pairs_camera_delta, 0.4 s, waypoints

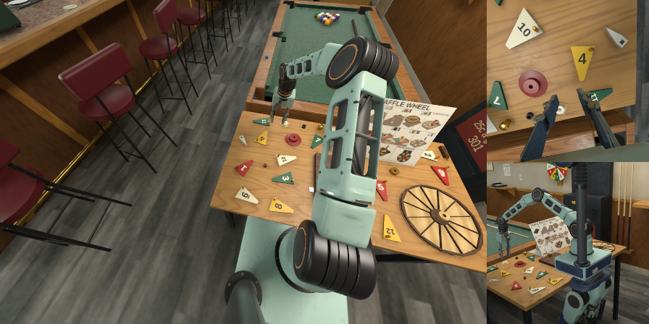R 187 -231 879, 3 43 90, -98 -18 11, 46. Base. Camera 750, 0 -52 -86

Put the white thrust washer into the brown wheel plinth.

position x=+76 y=-43 z=+84 rotation rx=+2.1 ry=+0.4 rz=-0.6 | base forward=+0 left=+0 turn_left=+0.0
